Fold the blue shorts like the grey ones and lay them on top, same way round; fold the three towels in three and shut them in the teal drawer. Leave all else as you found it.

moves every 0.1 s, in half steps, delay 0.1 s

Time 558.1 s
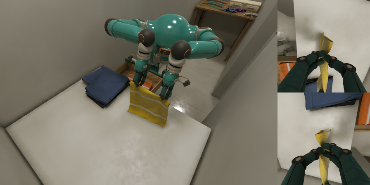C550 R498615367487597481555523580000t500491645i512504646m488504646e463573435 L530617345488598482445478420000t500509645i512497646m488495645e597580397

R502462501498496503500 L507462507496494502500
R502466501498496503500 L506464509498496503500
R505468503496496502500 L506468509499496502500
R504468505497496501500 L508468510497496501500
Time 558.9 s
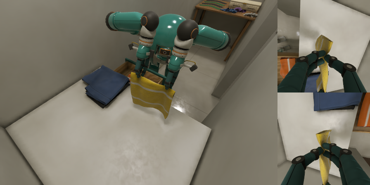C550 R500601369486596477549527583000t500491645i512504646m488504646e465567437 L533603349486596477451474417000t500509645i512497646m488495645e601573398

hold
hold
hold
hold
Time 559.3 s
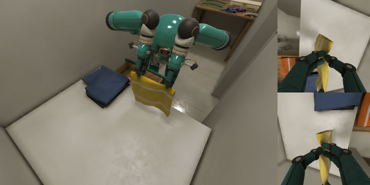C550 R500601369486596477549527583000t500491645i512504646m488504646e465567437 L533603349486596478451474417000t500509645i512497646m488495645e601573398

hold
hold
hold
hold
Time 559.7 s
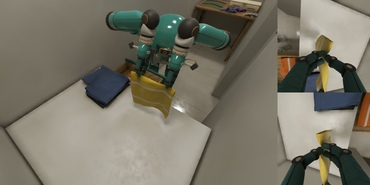C550 R500601369486596477549527583000t500491645i512504646m488504646e465567437 L533603349486596478451474417000t500509645i512497646m488495645e601573398

hold
hold
hold
hold
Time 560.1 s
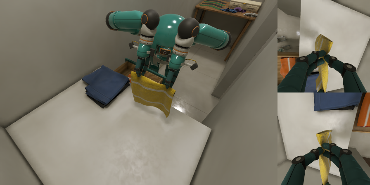C550 R500601369486596477549527583000t500491645i512504646m488504646e465567437 L533603349486596478451474417000t500509645i512497646m488495645e601573398

hold
hold
hold
hold
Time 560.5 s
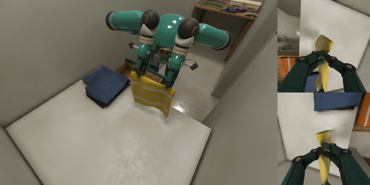C550 R500601369486596477549527583000t500491645i512504646m488504646e465567437 L533603349486596478451474417000t500509645i512497646m488495645e601573398

hold
hold
B496504495
B489510487
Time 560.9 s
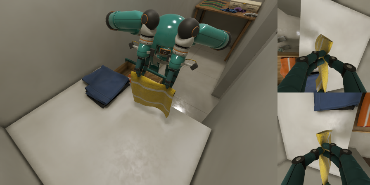C550 R500601369486596477549527583000t500491645i512504646m488504646e465567438 L533603349486597478451474417000t500509645i512497646m488495645e601573398

L505498503 B480518477
B473525469
B468530463
B466532460
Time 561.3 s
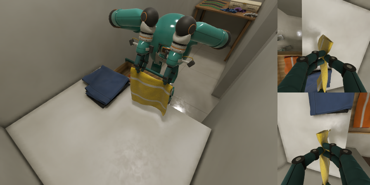C550 R500601381484596478556527579000t500491645i512504646m488504646e472567455 L531603359485597479444474421000t500509645i512497646m488495645e603573404

B466532460
B467531462
B471527466
B477522472
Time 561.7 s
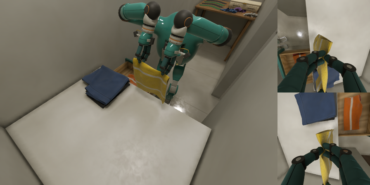C550 R503600401482596480565527571000t500491645i512504646m488504646e483567477 L531603375482596481435474428000t500509645i512497646m488496645e608573410

B484515481
B493507491
B496503492
B490507482
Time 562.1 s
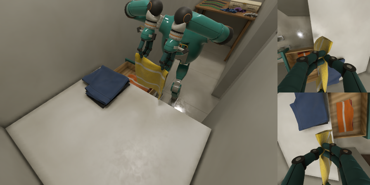C550 R505600408480596481568527568000t500491645i512504646m488504646e487567484 L532602381481596481432474432000t500509645i512497646m488496645e609573412

R499500502 B480515466
B471523452
B465529441
B462532434
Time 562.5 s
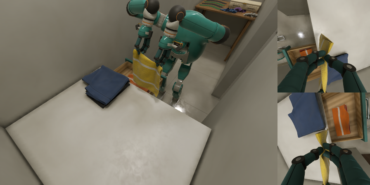C550 R502601425479596483576527560000t500491645i512504646m488504646e496567505 L526603395479597484424474440000t500509645i512497646m488496645e607573418

B462533432
B463531435
B467528442
B473523451
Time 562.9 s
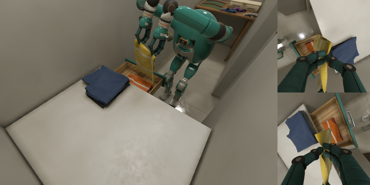C550 R504600454476596488586527543000t500491645i512504646m488504646e513568534 L521603420477597488414474457000t500509645i512497646m488496645e605573426

B481516465
B490508482
hold
hold
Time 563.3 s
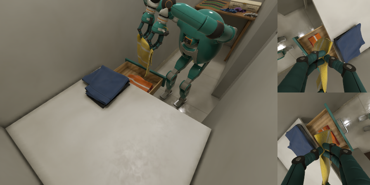C550 R507600467474596490590527535000t500491645i512504646m488504646e520567542 L521602431475596490410474465000t500509645i512497646m488496645e604573428

hold
hold
hold
hold
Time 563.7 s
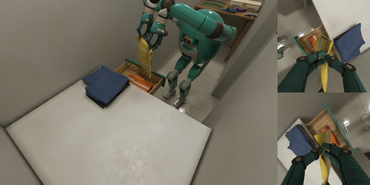C550 R506601466475596490590527535000t500491645i512504646m488504646e520567542 L520603431475596491410474464000t500509645i512497646m488496645e604573428

hold
hold
hold
hold
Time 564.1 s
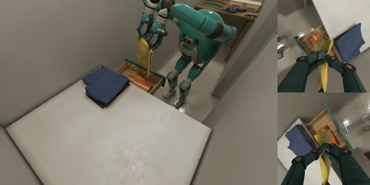C550 R506601466475596490590527535000t500491645i512504646m488504646e520567542 L520603431476596491410474464000t500509645i512497646m488496645e604573428

hold
hold
hold
hold
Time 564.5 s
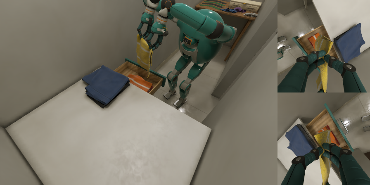C550 R506601466475596490590527535000t500491645i512504646m488504646e520567542 L520603431476596491410474464000t500509645i512497646m488496645e604573428

hold
hold
hold
hold
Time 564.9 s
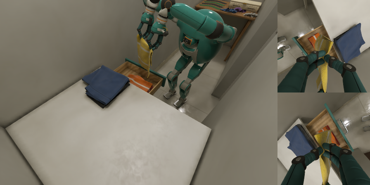C550 R506601466475596490590527535000t500491645i512504646m488504646e520567542 L520603431475596491410474464000t500509645i512497646m488496645e604573428

hold
hold
hold
hold
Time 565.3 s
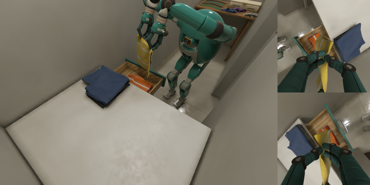C550 R506601466475596490590527535000t500491645i512504646m488504646e520567542 L520603431475596491410474464000t500509645i512497646m488496645e604573428

hold
hold
hold
hold
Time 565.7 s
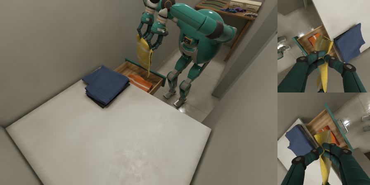C550 R506601466475596490590527535000t500491645i512504646m488504646e520567542 L520603431475596491410474464000t500509645i512497646m488496645e604573428

hold
hold
hold
hold
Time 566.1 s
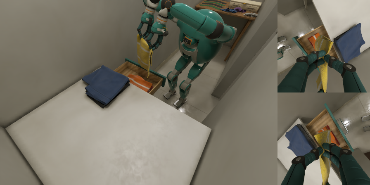C550 R506601466475596490590527535000t500491645i512504646m488504646e520567542 L520603431476596491410474464000t500509645i512497646m488496645e604573428

hold
hold
hold
hold
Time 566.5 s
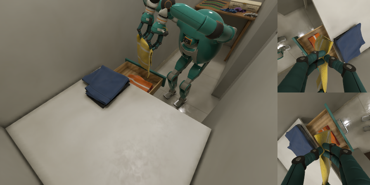C550 R506601466475596490590527535000t500491645i512504646m488504646e520567542 L520603431475596491410474464000t500509645i512497646m488496645e604573428

hold
hold
hold
hold
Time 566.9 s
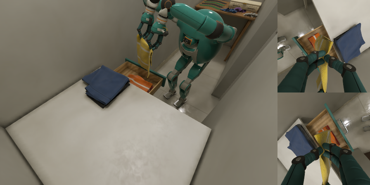C550 R506601466475596490590527535000t500491645i512504646m488504646e520567542 L520603431476596491410474464000t500509645i512497646m488496645e604573428

hold
R494500498500496500500 L499500502500496500500
R488502499500492500500 L499502504500492500500
R484504499500488500500 L499504504500490500500
R484504499500488500500 L499504504500488500500
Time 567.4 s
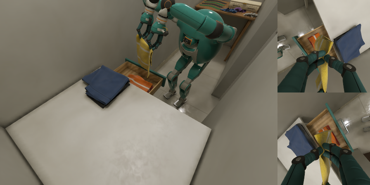C550 R505601466475596489588527539000t500491645i512504646m488504646e520568542 L520603431476596490412474461000t500509645i512497646m488496645e604573429

R484506499500488500500 L500506507500486500500
R484510499500488500500 L500508507501486498500
R484512499501486498500 L500512507501488498500
R484512499501486498500 L500514510500488500500
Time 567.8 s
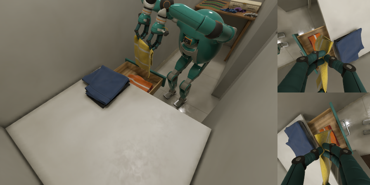C550 R501603466477596487584527547000t500491645i512504646m488504646e519570543 L520604432477597488416474452000t500509645i512497646m488496645e603574429

R485514497500486500500 L500516510500486500500
R487518498500486500500 L502516511500484500500
R486520500500484500500 L502518511501486498500
R486520500500484500500 L502518511501486498500
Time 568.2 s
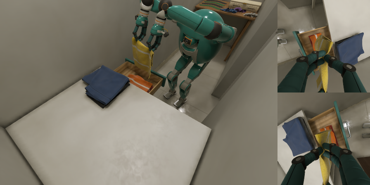C550 R498606465479597485578526557000t500491645i512504646m488504646e517573544 L521608435479597485422474443000t500509645i512497646m488496645e603575429

R487520501500486500500 L502520511500486500500
R489520502501486498500 L502522511500486500500
R492522502501486498500 L503524509501484498500
R492526502500486500500 L502526511501486498500
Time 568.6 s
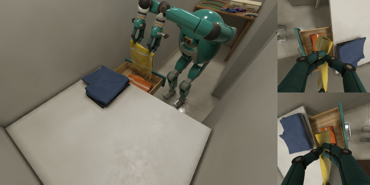C550 R495611465482597483571525565000t500491645i512504646m488504646e516576546 L521613437481597483429475435000t500509645i512497646m488496645e602577429

R492530502500486500500 L504530512501488498500
R493534500501488498500 L504532512501488498500
R493536500501488498500 L504534512501488498500
R494536501500488500500 L505536513500488500500
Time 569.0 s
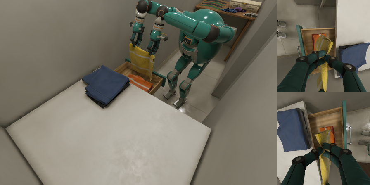C550 R494618465484597482565524572000t500491645i512504646m488504646e514580547 L522620440484597482435476428000t500509645i512497646m488496645e601580428

R496534502500490500500 L505536513500490500500
R496530502503490499500 L505532511501490498500
R497520501 L501518506
hold
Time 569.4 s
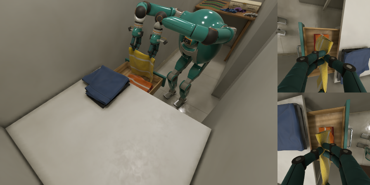C550 R493625466486597482559523577000t500491645i512504646m488504646e513583548 L523627442486597481441477423000t500509644i512497646m488496645e601583428

hold
hold
hold
hold
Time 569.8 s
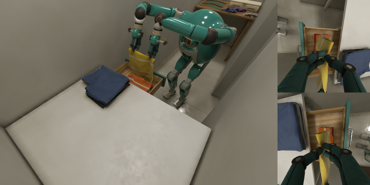C550 R493625466486597482559523577000t500491645i512504646m488504646e513583548 L523627442486597481441477423000t500509644i512497646m488496645e601583428

hold
hold
hold
hold
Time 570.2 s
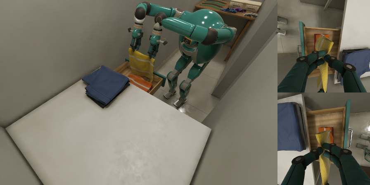C550 R493625466486597482559523577000t500491645i512504646m488504646e513583548 L523627442486597481441477423000t500509644i512497646m488496645e601583428

hold
hold
hold
hold
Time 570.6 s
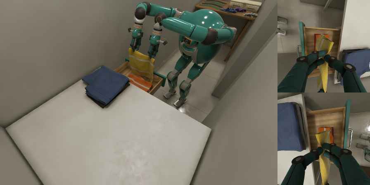C550 R493625466486597482559523577000t500491645i512504646m488504646e513583548 L523627442486597481441477423000t500509644i512497646m488496645e601583428

hold
hold
hold
hold
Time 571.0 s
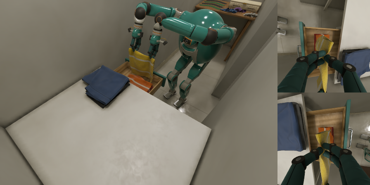C550 R493625466486597482559523577000t500491645i512504646m488504646e513583548 L523627442486597481441477423000t500509644i512497646m488496645e601583428

hold
hold
hold
hold
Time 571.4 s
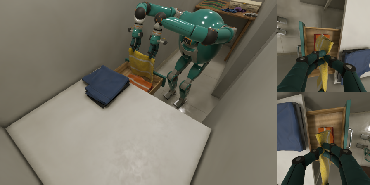C550 R493625466486597482559523577000t500491645i512504646m488504646e513583548 L523627442486597481441477423000t500509644i512497646m488496645e601583428

hold
hold
hold
L502500501
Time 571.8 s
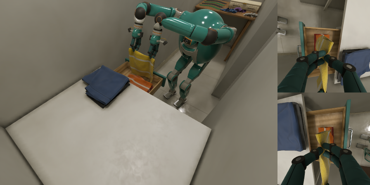C550 R493625466486597482559523577000t500491645i512504646m488504646e513583548 L523627442486597481441477423000t500509644i512497646m488496645e601583428

R501502503500498500500 L505504506500498500500
R504506505 L508508510500496500500
R504510508498496499500 L508510510500496500500
R503512507 L508510510500496500500
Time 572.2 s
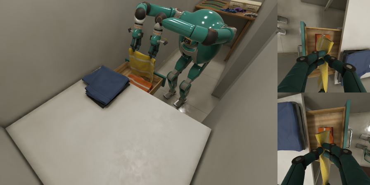C550 R493626467486597481558524578000t500491645i512504646m488504646e512583549 L524628444486597481442476422000t500509644i512497646m488496645e601583427

R501512506500496500500 L506512509500494500500
R502512504500494500500 L504514508500494500500
R502516501 L502516504
R500518500 L500516500
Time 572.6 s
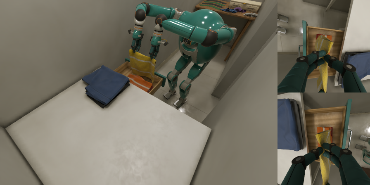C550 R494629467487597480555524580000t500491645i512504646m488504646e511585551 L525631446487597480445476420000t500509644i512497646m488496645e601585427

R498520499 L498518499
R497520498 L498520499
R498518496 L498520496
R498516496499500502500 L496518495
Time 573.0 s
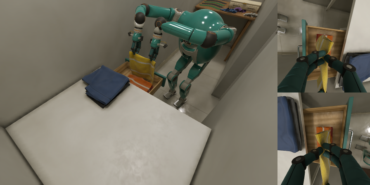C550 R493634467487597480555524580000t500491645i512504646m488504646e511587551 L525636445487597481445476420000t500509644i512497646m488496645e601587426

R495516494 L493514493499500502500
R492514490 L491514489
R490512486 L490514486
R489512485499502502500 L489514485500502500500
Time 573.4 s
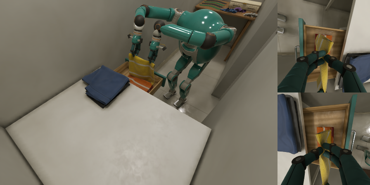C550 R492637465486597480555524580000t500491645i512504646m488504646e511589549 L523639443486597480445476420000t500509644i512497646m488496645e600589426

R489512485 L489512485499502502500
R487512487 L488512482
R489514488 L488512482
R490514486499502502500 L489512485
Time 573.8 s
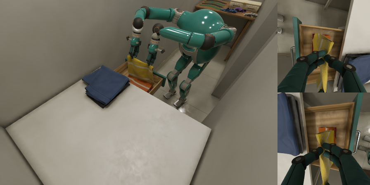C550 R489640462486597480556525579000t500491645i512504646m488504646e512590545 L520642439485597480444475421000t500509644i512497646m488496645e600591427

R489514488 L489512488497502501500
R491514489 L489512488
R491512489 L490514486
R491512489499502502500 L490514486500502500500
